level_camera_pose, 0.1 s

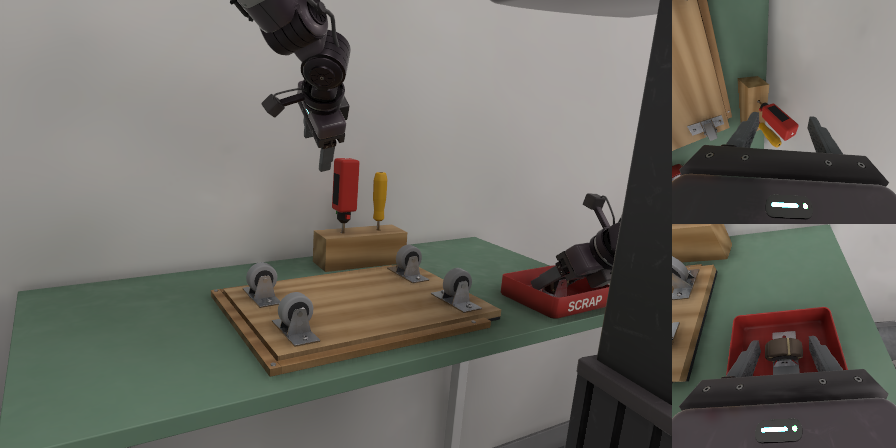R 417 334 932, -34 67 66, 89 0 46, 70. L -30 112 980, -6 71 70, -38 -67 64, 70. Base. Camera 371, 1 25 97, 100 -4 0
R604583483466567566589500546070 L493528495494571570462433564070 B500500500

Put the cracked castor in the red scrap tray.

R604579482 L492528495
